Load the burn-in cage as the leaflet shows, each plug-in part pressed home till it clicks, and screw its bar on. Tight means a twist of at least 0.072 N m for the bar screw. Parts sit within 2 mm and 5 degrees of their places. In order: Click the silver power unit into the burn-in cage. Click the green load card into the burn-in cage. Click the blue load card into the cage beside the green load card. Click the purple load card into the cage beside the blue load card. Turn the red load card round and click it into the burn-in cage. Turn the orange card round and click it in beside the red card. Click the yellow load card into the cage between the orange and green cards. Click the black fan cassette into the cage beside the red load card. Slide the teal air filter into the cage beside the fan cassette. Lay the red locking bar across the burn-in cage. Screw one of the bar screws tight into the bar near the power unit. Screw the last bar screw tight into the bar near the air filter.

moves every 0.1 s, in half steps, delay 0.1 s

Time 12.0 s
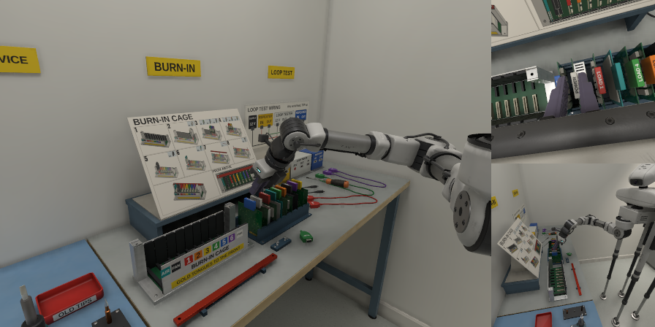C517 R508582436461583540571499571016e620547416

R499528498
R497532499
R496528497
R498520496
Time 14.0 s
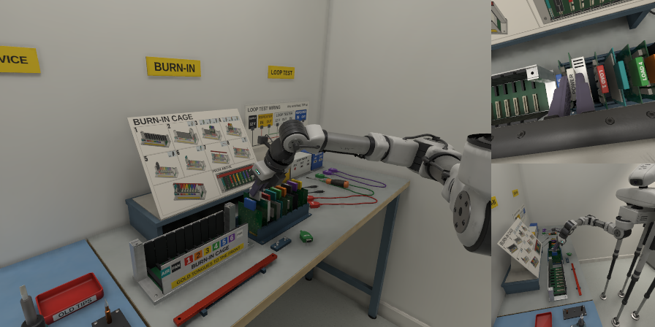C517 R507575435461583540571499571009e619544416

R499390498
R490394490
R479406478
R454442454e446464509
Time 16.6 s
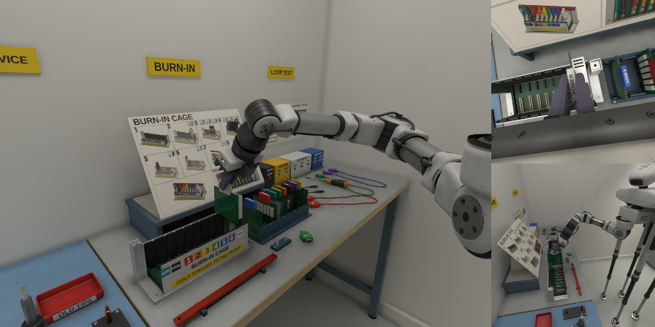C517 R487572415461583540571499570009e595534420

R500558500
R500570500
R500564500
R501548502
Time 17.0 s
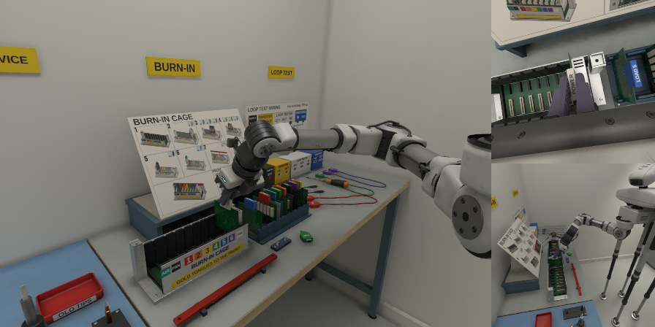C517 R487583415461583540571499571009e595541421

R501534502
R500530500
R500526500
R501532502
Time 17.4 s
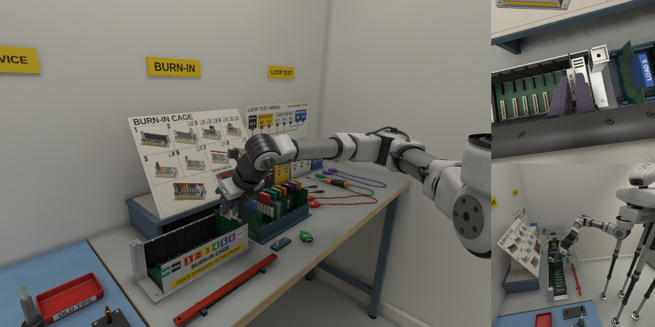C517 R487587415460582541571499571009e595543421

R501534502
hold
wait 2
R501514502
R501498502
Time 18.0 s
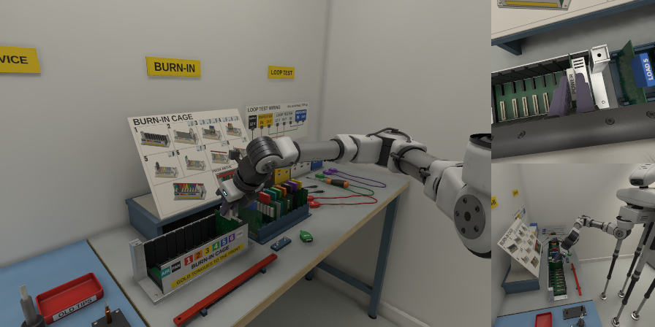C517 R487588415459581542571500571009e596544421

R501496502
hold
hold
R501496502500500500510
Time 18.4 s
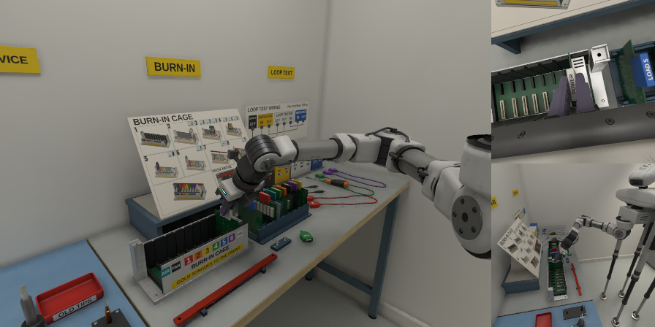C517 R487588415460582541571499571009e596543421

R501496502500500500506
hold
hold
hold
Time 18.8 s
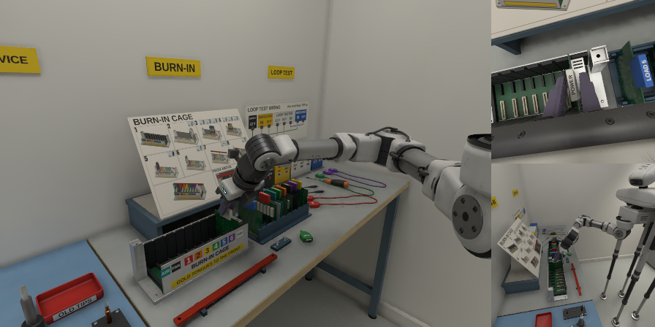C517 R487587416460582541571499571015e596543421

hold
hold
hold
R500482500
R501462502
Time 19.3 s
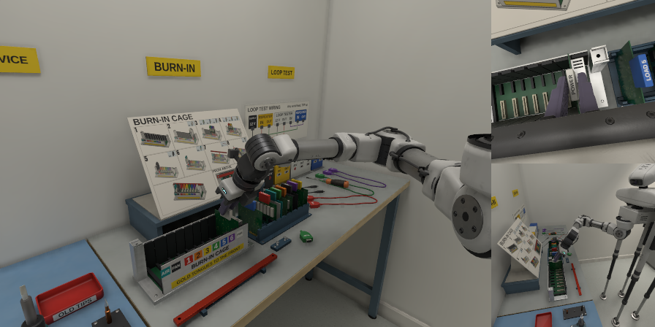C517 R487585416460582541571499571015e596542421

R506438506
R518430515
R544450542
R570484569
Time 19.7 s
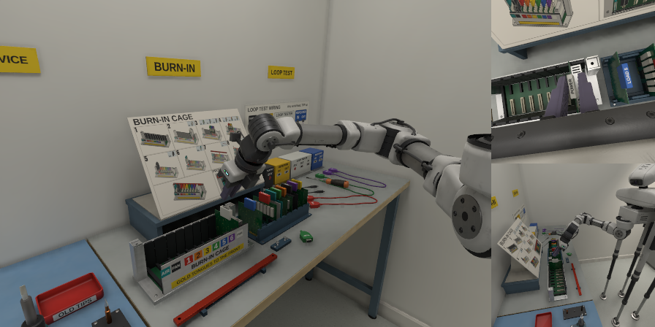C517 R493574421460582541571499571015e600537420

R583506585
R584510586
R585510584
R585510584
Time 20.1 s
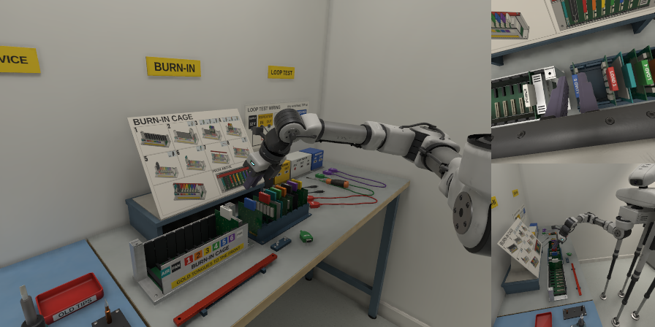C517 R508576436460582540571499571015e620541416

R585512584
R577514578
R557520558
R533524532
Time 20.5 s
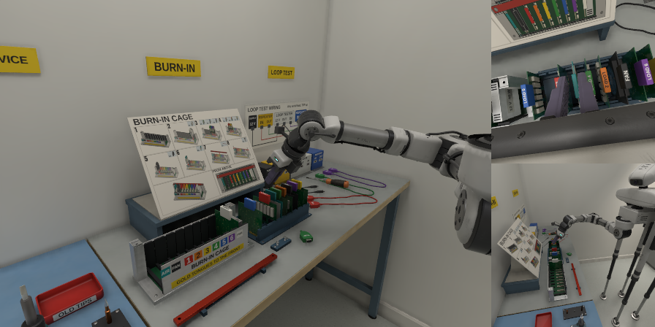C517 R524579452460583540571500571015e633546410

R513518511
R504508503
hold
hold
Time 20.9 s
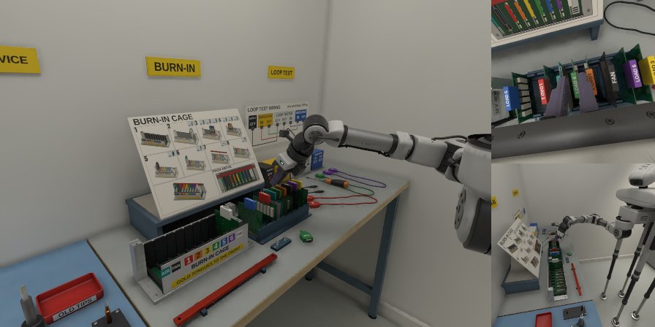C517 R525581453460583540571499571015e635547409

R500508500
R500518500
R500528500
R500532500
R499530498
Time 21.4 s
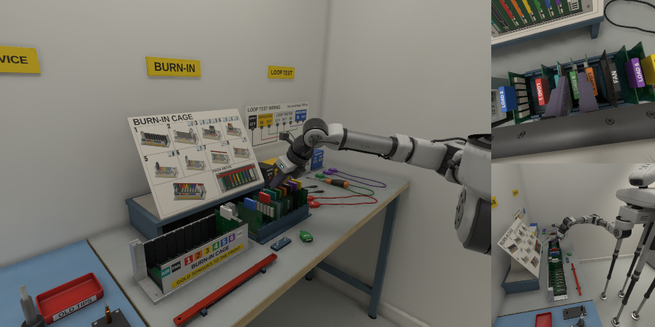C517 R525585453461583540571499571015e635550409

R499522498
R499512498
hold
hold
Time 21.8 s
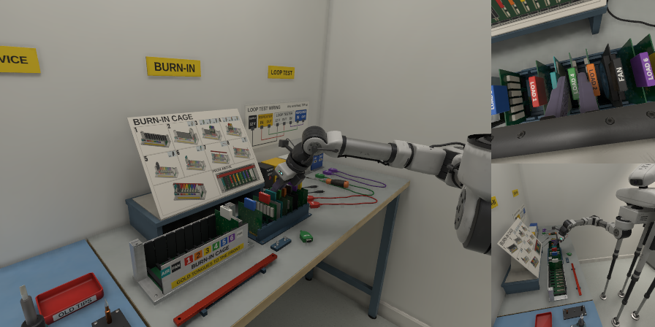C517 R524589452460583540571499571015e635551409

R500500500500500500485
hold
hold
hold
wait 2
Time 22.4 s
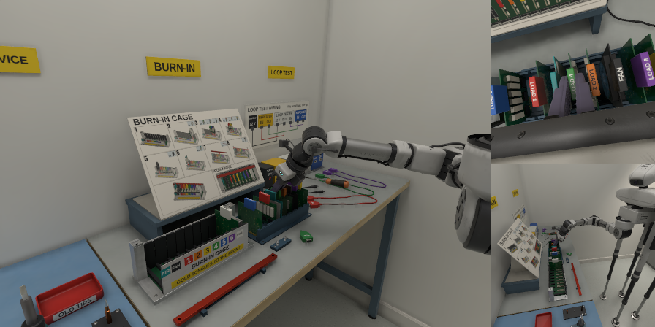C517 R524589452460583540571499571009e635551409

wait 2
R500482500
R500460500
R499428498
R499402498
R499384498
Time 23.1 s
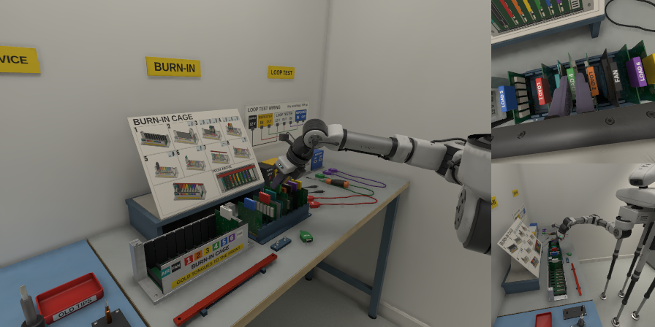C517 R524579452461583540571499571009e634544410

R495382496
R480398481
R462420464
R440456441
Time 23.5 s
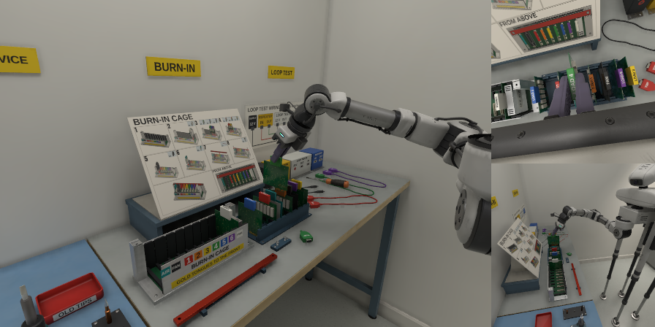C517 R522557450461583540571499571009e629532411

R425486425
R414502415
R413504416
R415504416
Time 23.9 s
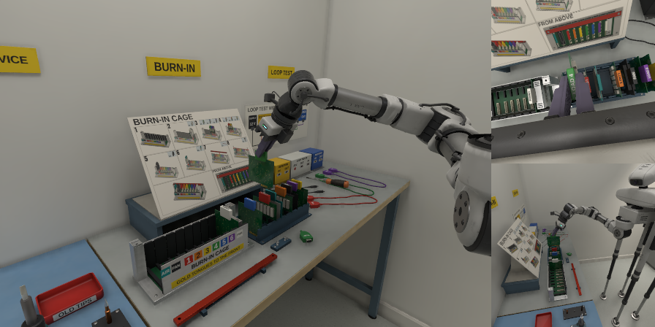C517 R504553433461582541571499570009e615525415

R415504416
R414502415
R414502415e398480506
R415504416e395484500
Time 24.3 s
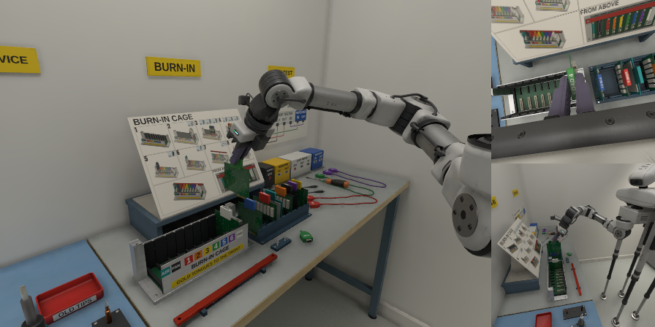C517 R489554418461582541571499570009e596520417

R419508419
R434534434
R453558453
R476564477
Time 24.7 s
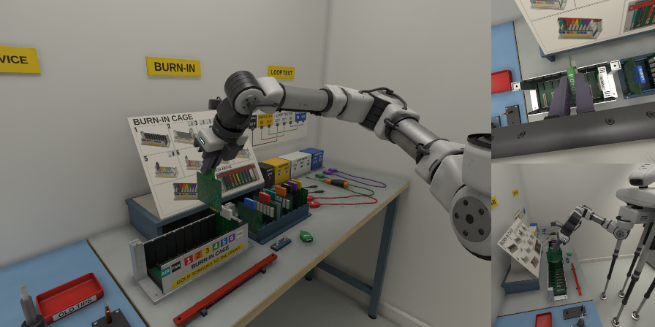C517 R473560402461582541571499570009e578520416

R492550493
R500526500
hold
R502500499
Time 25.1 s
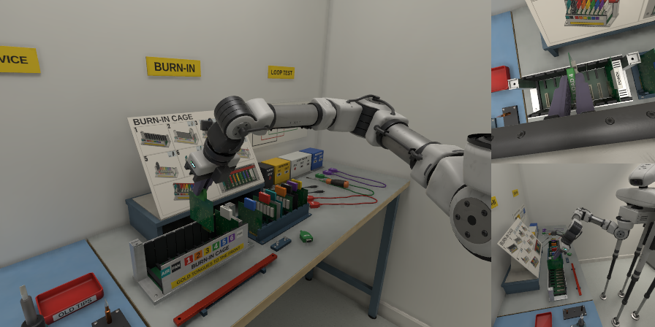C517 R472567401460582541571499571009e577522417

hold
R500502500
R501508502
R503518501
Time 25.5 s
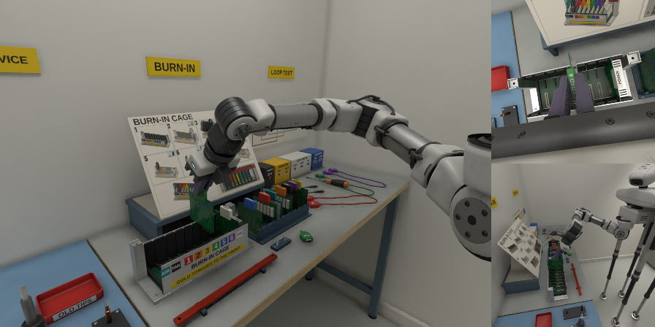C517 R472567401460582541571499571009e577523417

R503530501
R500540500
R500558500
R500570500
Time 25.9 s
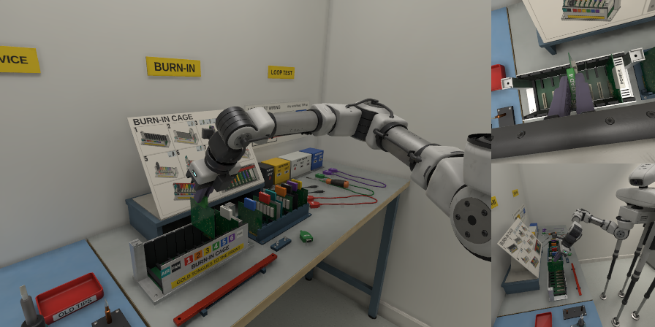C517 R473576401460582541571499571009e577527418

R500564500
R500548500
R500536500
R500530500
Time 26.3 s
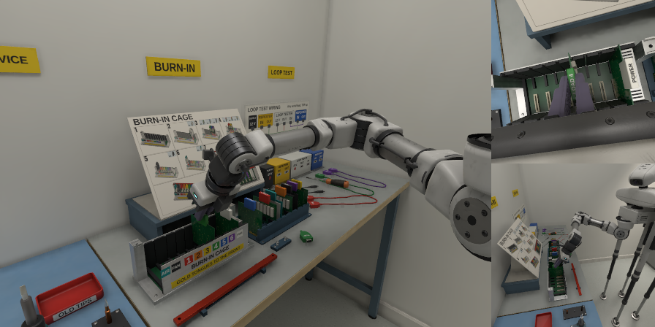C517 R473586401460582541571499571009e576532419

R500526500
R500532500500500500500
R501534502
hold
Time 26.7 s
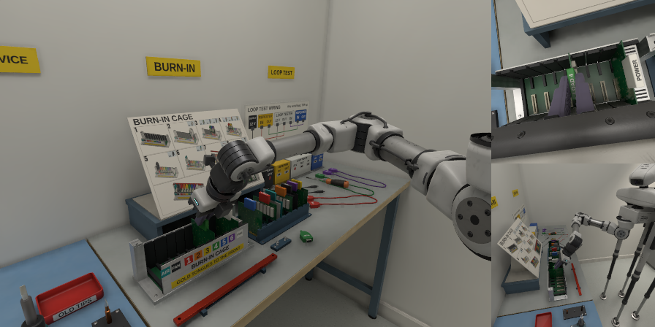C517 R473588401458581542571500571009e576533419

hold
R501514502
R501500502
R501498502
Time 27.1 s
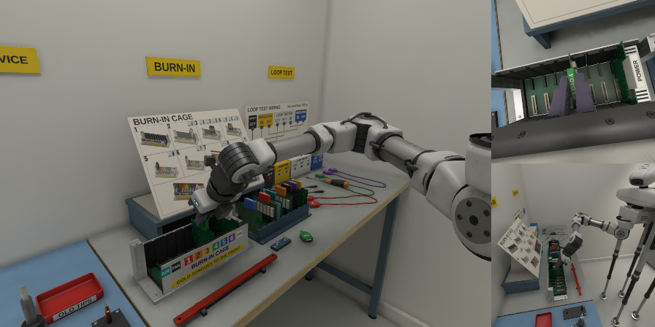C517 R473588401458581542571500571009e577533419

R501496502
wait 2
R500496500499500498510
R501496502499500498506
hold
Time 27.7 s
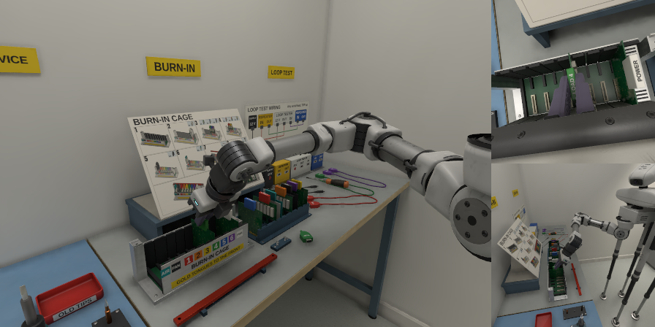C517 R473588401459581541571499571009e576533419

hold
R502498499
hold
hold
hold
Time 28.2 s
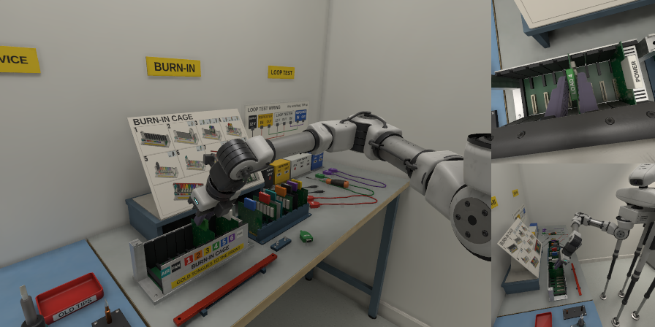C517 R473587401460582541571499571015e576532419

R500486500
R500470500
R501448502
R506438506
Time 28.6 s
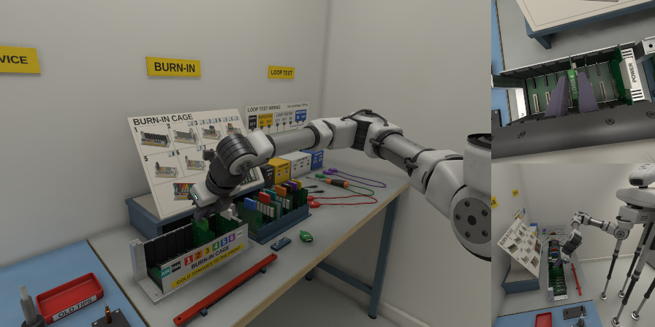C517 R473582401460582541571499571015e577530418

R529448528
R554472553
R570494569499500498500
R574506573
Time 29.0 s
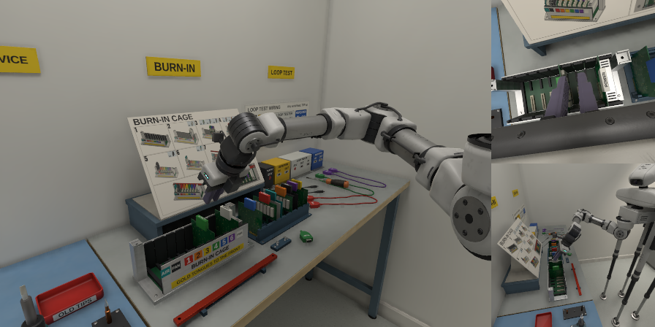C517 R484575412460582541571499571015e589527419

R574512573
R575512575
R572514572
R565516565
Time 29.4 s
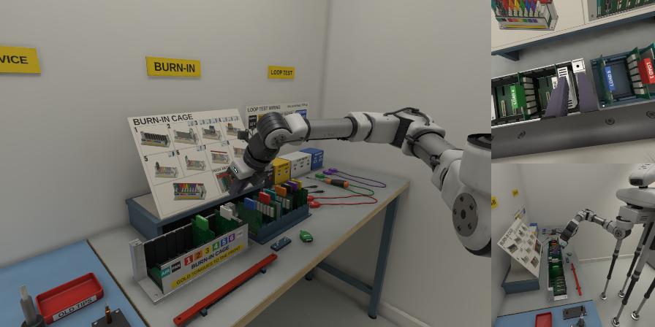C517 R497577425460582541571499571015e609531418

R546522546499500498500
R525522525
R509516509
hold
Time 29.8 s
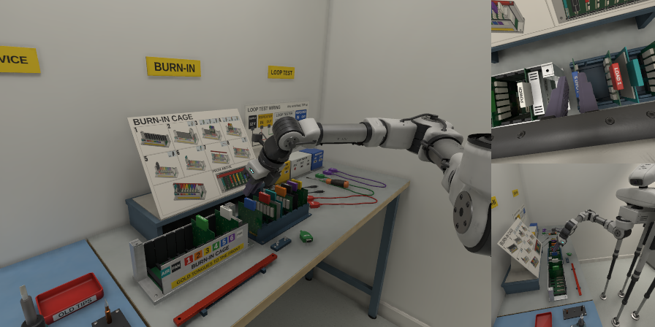C517 R503581431461583540571499571015e616534416

hold
hold
R500508500
R500518500
R500528500
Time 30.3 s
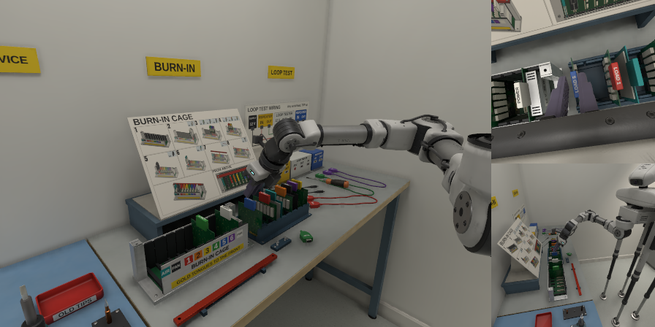C517 R504583431461583540571499571015e616535417

R498532501
R497530499
R499522498
R499512498
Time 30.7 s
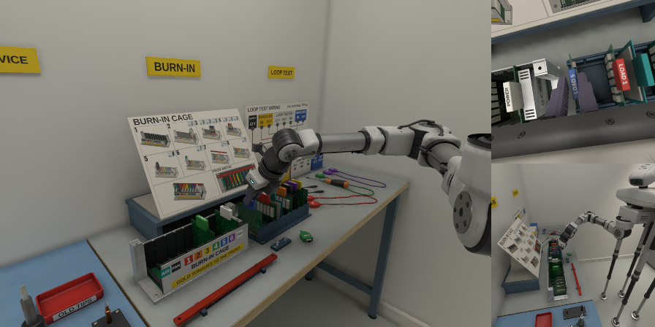C517 R503589431461583540571499571015e616538417

hold
hold
R500498500500500500485
hold
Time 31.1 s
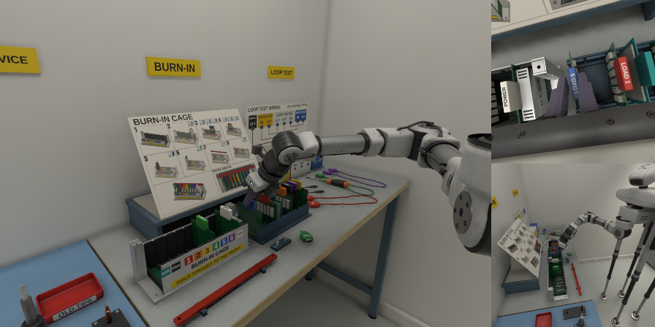C517 R503589431461583540571499571015e616538417

R500500500
hold
hold
hold
hold
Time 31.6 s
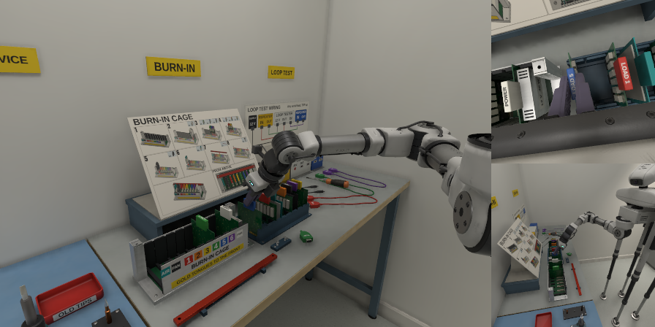C517 R503589431461583540571499571009e616538417

hold
R500484500
R500462500
R500426500
R500400500
R499384498
